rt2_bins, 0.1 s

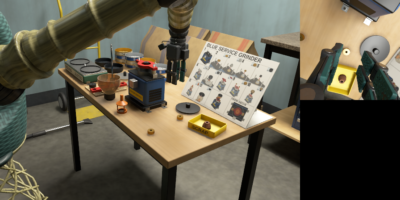R 736 -284 182, 0 0 -100, 100 5 0, 38. Base. Camera -153 -1059 611, 63 66 -41, 73 -68 2

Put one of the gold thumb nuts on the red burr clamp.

0 128 120 108 128 127 131 169 128 128 128
